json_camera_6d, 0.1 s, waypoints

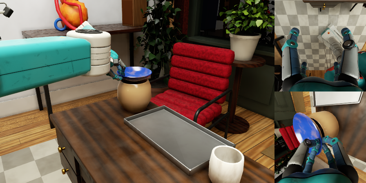R -64 -64 900, 51 59 63, -86 28 43, 4, tips 0 -6 123, 11 0 122, 0 12 122, -5 0 122. L -443 -112 654, 1 92 38, 98 6 -18, 126, tips 0 73 123, 73 0 123, 0 -73 123, -73 0 123. Camera 443, -1 -92 -38
{"right": {"position": [-0.064, -0.064, 0.900], "rotation": [-0.078, 0.760, -0.646, -0.855, 0.282, 0.435], "gripper": 0.004, "thumb": [0.000, -0.006, 0.123], "index": [0.011, 0.000, 0.122], "middle": [0.000, 0.012, 0.122], "ring": [-0.005, 0.000, 0.122]}, "left": {"position": [-0.443, -0.112, 0.654], "rotation": [0.189, -0.375, 0.908, 0.982, 0.064, -0.177], "gripper": 0.126, "thumb": [0.000, 0.073, 0.123], "index": [0.073, 0.000, 0.123], "middle": [0.000, -0.073, 0.123], "ring": [-0.073, 0.000, 0.123]}}

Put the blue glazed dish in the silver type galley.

{"right": {"position": [-0.053, -0.079, 0.880], "rotation": [-0.073, 0.758, -0.648, -0.856, 0.285, 0.430], "gripper": 0.000, "thumb": [0.000, 0.016, 0.106], "index": [-0.020, 0.000, 0.097], "middle": [0.000, -0.018, 0.098], "ring": [0.024, 0.000, 0.095]}, "left": {"position": [-0.443, -0.112, 0.653], "rotation": [0.189, -0.376, 0.907, 0.982, 0.064, -0.178], "gripper": 0.126, "thumb": [0.000, 0.073, 0.123], "index": [0.073, 0.000, 0.123], "middle": [0.000, -0.073, 0.123], "ring": [-0.073, 0.000, 0.123]}}
